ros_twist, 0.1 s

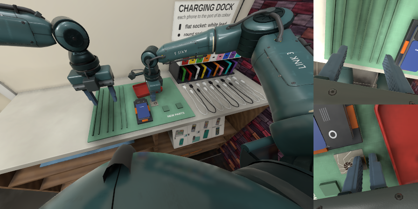R 487 -102 23, 1 0 -100, 100 1 1, 12. L 424 94 119, 0 -1 -100, 0 -100 1, 59. Base. Head -15 47. Camera 106 -21 395, 65 -18 -74, -26 -97 0

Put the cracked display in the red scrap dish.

right_twist: {linear: {x: 0.000, y: 0.000, z: 0.000}, angular: {x: 0.00, y: 0.00, z: 0.00}}
right_gripper: {position: 0.012}
left_twist: {linear: {x: 0.000, y: 0.000, z: 0.000}, angular: {x: 0.00, y: 0.00, z: 0.00}}
left_gripper: {position: 0.059}
cmd_vel: {linear: {x: 0.000, y: 0.000}, angular: {z: 0.00}}
head: {pan: 0.00, tilt: 0.00}
